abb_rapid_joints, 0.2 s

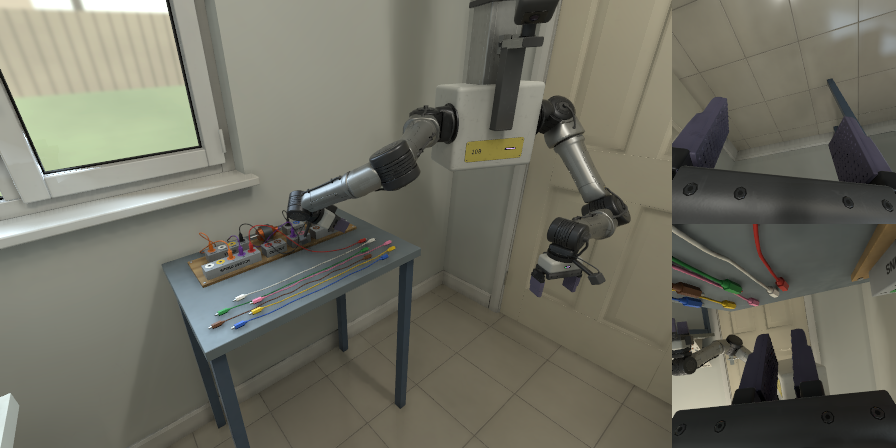R joints 87 28 119 100 -127 -96 -51, 143 -544 890, -26 77 -58, -95 -32 1, 17. L joints 40 13 -62 95 41 -102 64, 448 8 765, 0 0 -100, 0 -100 0, 94. Torso joints 311. Base. Camera 1133 -693 1371, -90 12 -43, 15 99 -5
T_ROB_R: MoveAbsJ [87.0,28.5,118.6,99.9,-126.9,-96.4,-50.8], vmax, fine, tool0;
T_ROB_R: g_MoveTo 16.6;
T_ROB_L: MoveAbsJ [39.7,12.7,-62.3,94.8,41.2,-102.2,64.0], vmax, fine, tool0;
T_ROB_L: g_MoveTo 94.0;
Set_torso [311.4];
Set_base [0.0,0.0,0.0];

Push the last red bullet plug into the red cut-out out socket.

T_ROB_R: MoveAbsJ [84.0,27.1,122.8,100.3,-127.4,-95.0,-51.7], vmax, fine, tool0;
T_ROB_L: MoveAbsJ [39.7,12.6,-62.3,94.7,41.2,-102.1,64.1], vmax, fine, tool0;
Set_base [-0.1,-0.1,0.0];
